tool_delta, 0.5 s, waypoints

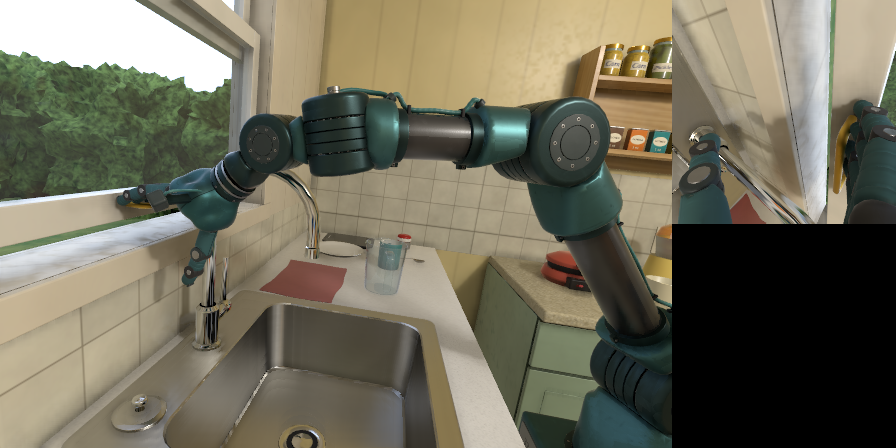R -251 154 536, -71 64 30, -59 -77 25, 126, tips 0 -76 144, 35 74 147, 12 74 146, -12 72 147, -35 74 146. Camera 557, 2 20 98, 99 -10 0

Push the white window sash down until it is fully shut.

R499465524508499501490t500500500i500500500m500488504r500495501l500489504
